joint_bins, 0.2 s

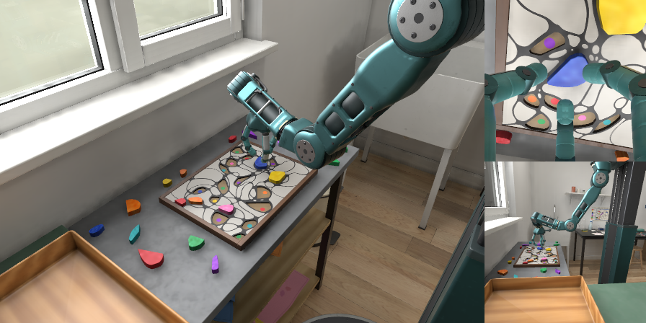R joints 14 23 83 -41 -103 -101, 478 -172 839, 0 0 -100, 25 97 0, 40, tips 0 -29 152, 24 14 152, -24 14 152. Torso joints 692. Base. Camera -17 576 1447, 49 -65 -58, -80 -60 -1

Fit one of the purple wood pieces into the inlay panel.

146 132 124 136 156 95 86 128 123 128 131 130 128 124 130 128 128 128 128 128
